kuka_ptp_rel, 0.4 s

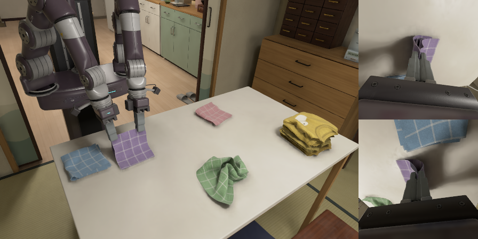R joints -25 32 -6 127 -1 13 -65, 421 -23 870, 23 10 -97, -97 0 -23, 4. L joints -16 25 3 128 6 10 -80, 419 85 870, 25 -9 -97, 97 1 25, 5. Torso joints 626. Base. Camera 1127 -213 1420, -69 47 -56, 54 84 4

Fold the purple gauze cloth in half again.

R: PTP_REL {A1 -1.50, A2 0.46, A3 2.77, A4 3.32, A5 5.13, A6 -4.49, A7 -3.33}
R: GRIP(6.2)
L: PTP_REL {A1 -1.02, A2 -0.63, A3 5.41, A4 1.77, A5 9.56, A6 -4.06, A7 -8.37}
L: GRIP(6.0)
